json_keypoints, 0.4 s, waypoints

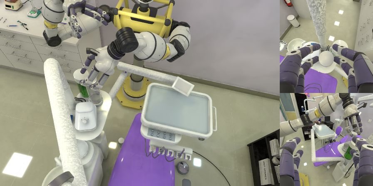R 495 -258 1427, 45 83 -32, 89 -44 10, 202, tips 29 -117 235, 29 116 235, -29 116 235, -29 -116 235. L 871 -152 1376, 21 -59 -78, -94 -33 0, 45, tips 29 35 234, 29 -35 234, -29 -43 237, -29 43 237. Camera 1407 196 2167, -55 -5 -84, -22 97 9
{"right": {"points": [440.6, -358.5, 1464.9, 396.2, -209.3, 1415.3, 593.6, -307.6, 1438.1], "thumb": [29.4, -116.6, 234.6], "index": [29.5, 116.4, 234.7], "middle": [-29.5, 116.4, 234.7], "ring": [-29.5, -116.4, 234.7]}, "left": {"points": [846.0, -80.3, 1469.1, 840.1, -162.5, 1375.9, 901.7, -140.6, 1375.7], "thumb": [29.5, 35.5, 234.3], "index": [29.5, -35.5, 234.5], "middle": [-29.5, -42.8, 236.9], "ring": [-29.5, 42.6, 236.6]}}

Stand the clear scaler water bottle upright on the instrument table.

{"right": {"points": [440.2, -358.7, 1464.9, 395.8, -209.5, 1415.4, 593.1, -307.8, 1438.2]}, "left": {"points": [845.5, -79.9, 1488.6, 839.9, -162.8, 1396.0, 901.9, -140.3, 1395.6], "thumb": [29.5, 35.5, 234.6], "index": [29.5, -35.9, 234.6], "middle": [-29.5, -23.0, 230.8], "ring": [-29.5, 22.1, 231.0]}}
